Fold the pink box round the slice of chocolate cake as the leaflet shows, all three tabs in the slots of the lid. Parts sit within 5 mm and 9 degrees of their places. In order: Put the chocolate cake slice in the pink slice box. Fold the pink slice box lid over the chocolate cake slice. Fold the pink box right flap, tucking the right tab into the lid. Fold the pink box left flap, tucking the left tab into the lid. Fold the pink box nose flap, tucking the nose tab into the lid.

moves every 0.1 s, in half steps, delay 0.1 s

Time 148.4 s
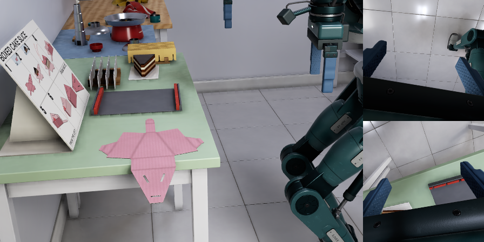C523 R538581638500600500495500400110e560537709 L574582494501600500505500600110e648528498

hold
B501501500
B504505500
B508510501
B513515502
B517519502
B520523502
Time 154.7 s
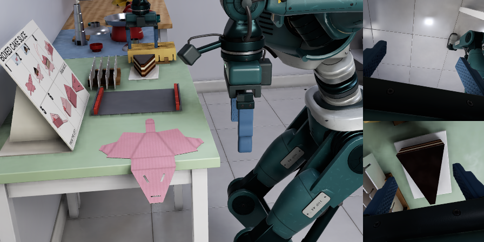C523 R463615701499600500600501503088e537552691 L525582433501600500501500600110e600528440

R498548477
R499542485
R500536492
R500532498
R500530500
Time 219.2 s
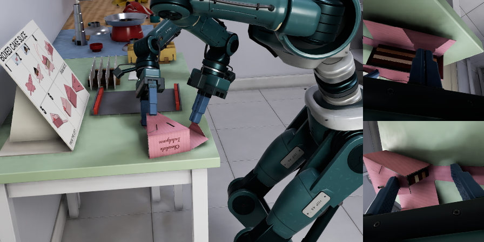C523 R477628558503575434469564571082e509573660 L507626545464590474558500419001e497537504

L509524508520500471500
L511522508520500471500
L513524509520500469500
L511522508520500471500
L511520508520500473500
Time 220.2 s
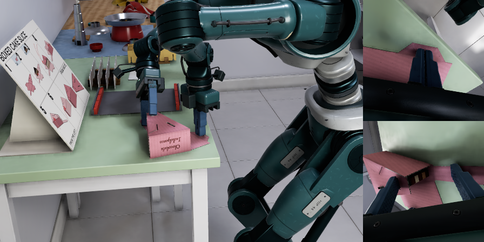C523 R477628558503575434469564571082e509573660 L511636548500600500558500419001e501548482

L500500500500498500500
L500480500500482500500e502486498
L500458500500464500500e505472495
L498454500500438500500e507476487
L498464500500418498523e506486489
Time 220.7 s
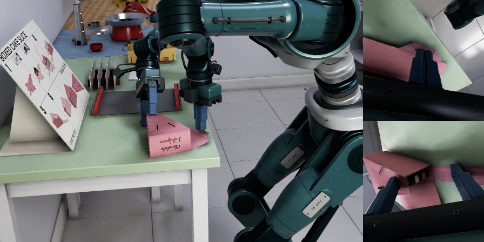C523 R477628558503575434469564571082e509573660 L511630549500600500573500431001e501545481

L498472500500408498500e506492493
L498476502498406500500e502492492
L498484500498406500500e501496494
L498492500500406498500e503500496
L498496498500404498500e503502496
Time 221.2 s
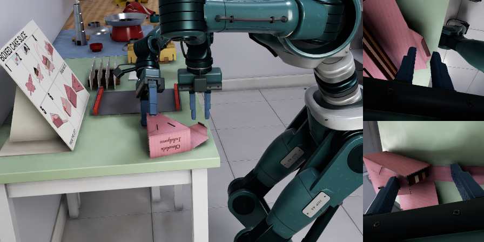C523 R477628558503575434469564571082e509573660 L511623549500600500599500510024e502543479

L498494500500412500500
L498496500500446500500
L498500500500480500500
hold
hold
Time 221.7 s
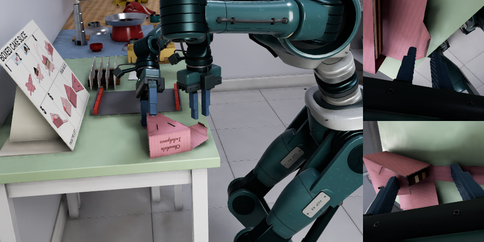C523 R477628558503575434469564571082e509573660 L511622548500600500581500558024e503543478

L502526500497500504497
L502548500492500509500
L496542497489500514500
L489522494488500518500
L480496486488500520500
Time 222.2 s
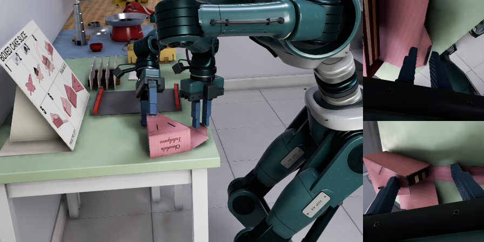C523 R477628558503575434469564571082e509573660 L511630548492599494581510558021e500546483

L471474482486500520500
L469466480489500514500
L469464480494500507500
L468468477497500504500e513468474
L464474476500500500500
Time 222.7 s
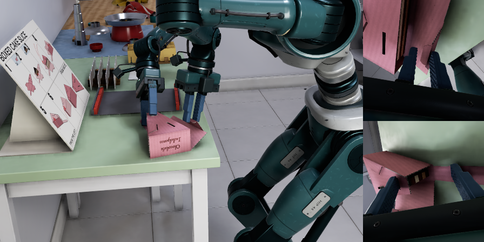C523 R477628558503575434469564571082e509573660 L504622543480597485578525557021e500540485

L462482474503500495500
L460488474508500491500
L466494477506500491500
L473498482506500493497
L484502491
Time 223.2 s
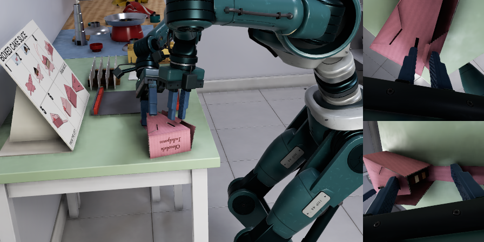C523 R477628558503575434469564571082e509573660 L495618536485598489580518557021e506537473

L493506496500500500497
hold
L498504500500500500496
hold
L498502500
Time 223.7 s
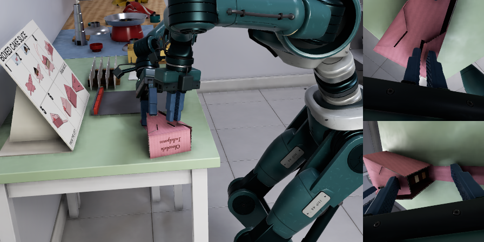C523 R477628558503575434469564571082e509573660 L494619535486598490580517557011e507538471

hold
hold
L496502499
L495502497
L493502496
L495504497
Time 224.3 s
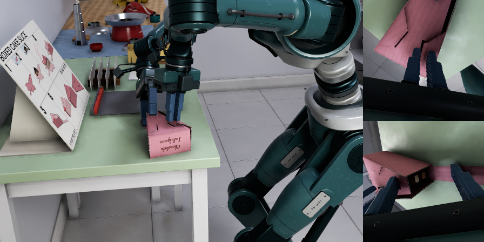C523 R477628558503575434469564571082e509573660 L493619535486598490580517558011e507538471

L496504499
hold
hold
L496502499503500496500
L493502496506500493500
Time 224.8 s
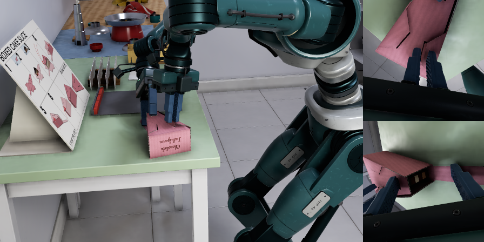C523 R477628558503575434469564571082e509573660 L493619535486598490580517558011e507538471

L493504496506498493500
L496506497506500493500
L496506497504500493500
L496506497506500491500
L496508497508500489500
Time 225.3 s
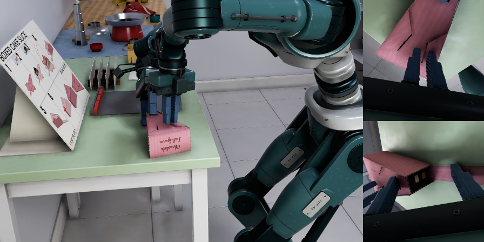C523 R477628558503575434469564571082e509573660 L492620534492600494581509558011e508540468

L496510497509500487500
L496510497
L496508497501500496500
hold
hold
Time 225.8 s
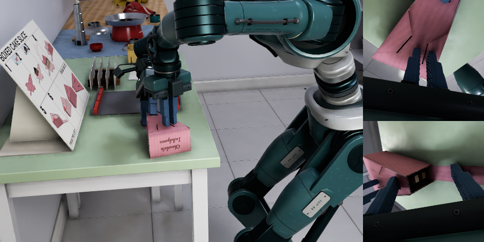C523 R477628558503575434469564571082e509573660 L492621534501600500581499559011e509542466

R500496502 L499494496
R499478506500496498497 L498484491504500503497
R497468516510476502500 L498482487520508512500
R495470525521452506497 L500486482536516522497
R491478533527436509500 L498490477546520526500
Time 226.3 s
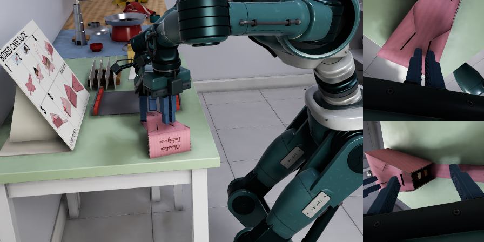C523 R477624560507577437464561570079e508570660 L491618532497600506582499557007e513542460

R491486537531428510497 L496492479550522526500e607532407
R490492539530426514500 L498494481550522526500e607536426
R490498541526426522497 L498496481546520524500e600534441
R488504540523428525500 L497508483533514517500
R486510538521428527497 L498520489518506510500
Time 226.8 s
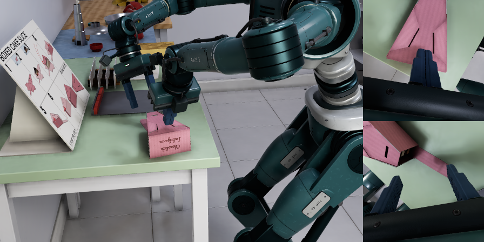C523 R474621570526592471418537543071e501562648 L491617527480584550592498539000e540551438

R487518534517428528500 L499522496
R488524528512428531497 L500516498
R491532523510428533500 L500508500
R493534517506432532497 L502506500500502500500
R496524507502458519500
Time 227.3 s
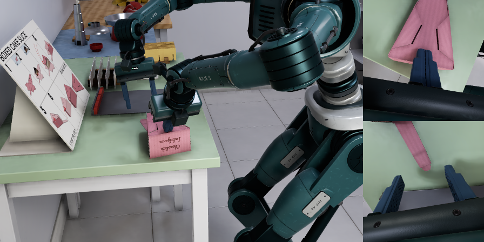C523 R471626579508600498402508483065e500558646 L490620525478579558593500536000e545553436

R500508502501486506497
R500502500500498500500
R500500500500500500497
hold
R500500500500500500497
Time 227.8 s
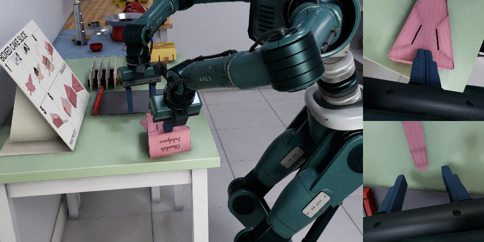C523 R471629580500600500407500464056e501558647 L490620525478578558594500535000e545553436

hold
R500500500500500500497
hold
R500500500500502500497
hold
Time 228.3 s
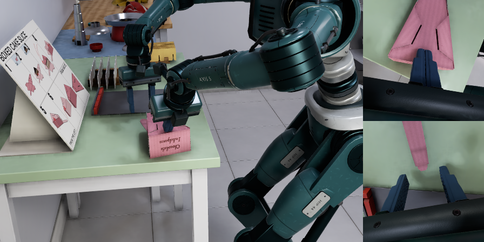C523 R471629580500600500407500464050e501558647 L490620525478578558594500535000e545553436

R500500500500500500497
hold
R500506498500500500497
R503526496
R506546493500500500497
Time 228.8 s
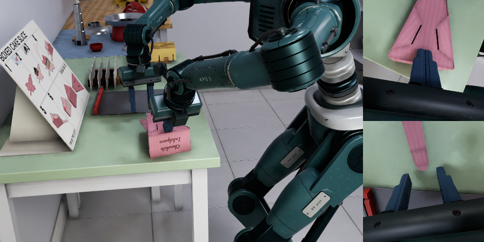C523 R471629580500600500406500465041e501559647 L490620525478578558594500535000e545553436

R503542495
R500528498
R500512500
R502508500500500500497
hold
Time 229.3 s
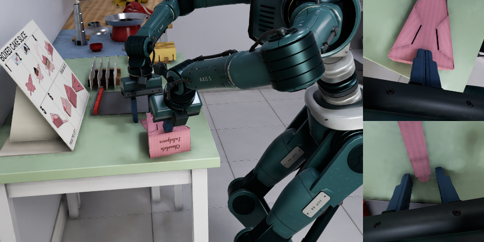C523 R472637579500600500406500465038e500563645 L490620525478578558594500535000e545553436

R498508500500500500497
hold
R498508500500500500497
hold
R500508500500500500497
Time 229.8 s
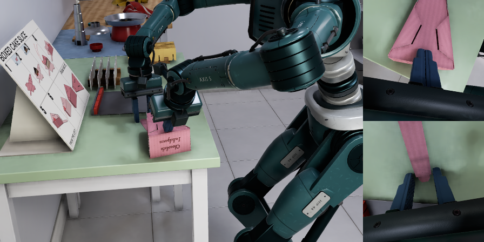C523 R472637579500600500406500465030e500563645 L490620525478578558594500535000e545553436

hold
R500508500500500500497
hold
R500508500500500500497
hold
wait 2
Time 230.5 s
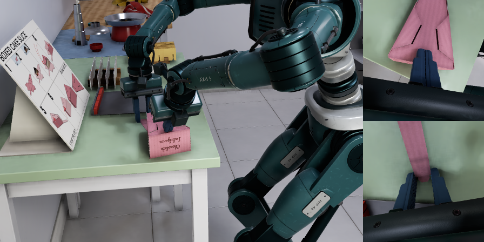C523 R472637579500600500406500465024e500563645 L490620525478578558594500535000e545553436

R500498500505500503500
R500488500511500504500
R500476498517500507500
R501470496521500508500
R502468492525500509500
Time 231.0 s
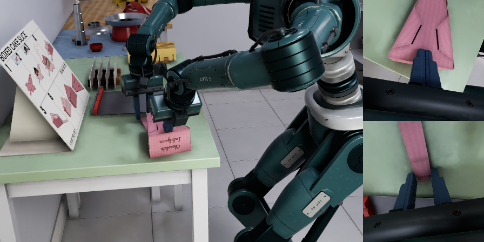C523 R472633579496599510406500465024e499560642 L490620525478578558594500535000e545553436

R502468488527500509500
R505470487527500509500
R507470485527500509500
R508470481527500509500 L500506500
R508474479525500509500
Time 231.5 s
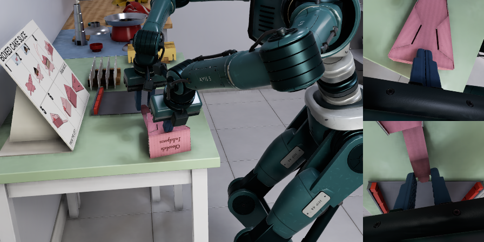C523 R473625576487593535406500465024e497553628 L490620525478578558594500535000e545553436

R505484485515500505500
hold
hold
hold
hold
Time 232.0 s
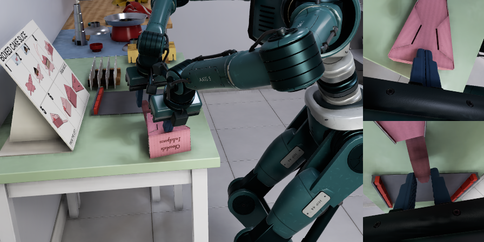C523 R474622573484588544406500465024e497551620 L490620525478578558594500535000e545553436

R500502498500500500510
hold
hold
hold
R497500504496500499497
R493498515487500493500
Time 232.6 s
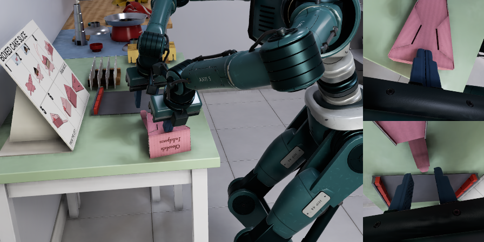C523 R474622573483588544406500465034e497551619 L490620525478578558594500535000e545553436

R489498526476500489497
R488500530467500489500
R488504530466500489497
R489508524468500487500
R492512521468500487497
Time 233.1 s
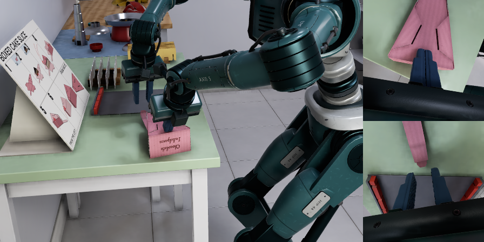C523 R471622579491597523406500465025e498552637 L490620525478578558594500535000e545553436

R493516517467500489500
R495522515467500489497
R496536511470500488500
R496548507472500488497
R501544496473500491500e514532523
